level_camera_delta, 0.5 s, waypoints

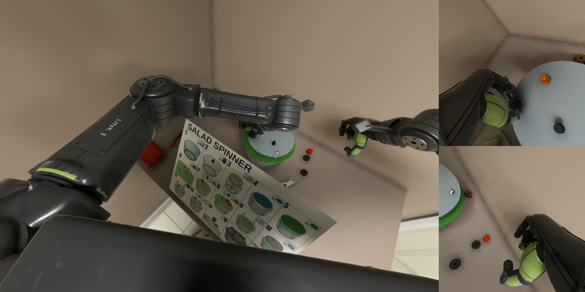R 406 439 304, 0 100 0, 15 0 99, 30, tips 16 16 107, 16 77 108, 6 44 75, -10 40 66, -21 40 59. L 118 462 367, 0 100 1, 42 0 -91, 18, tips 15 -30 124, 24 -64 126, 6 -63 125, -10 -40 63, -21 -39 56. Base. Head 9 56. Camera 603, 0 83 56, 100 0 0

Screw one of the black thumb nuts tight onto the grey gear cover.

R499500501500500500499t500500499i500500500m500500500r500500500l500500500 L500500501500612501485t501482494i498511497m500507497r500499495l500500497 B500500500
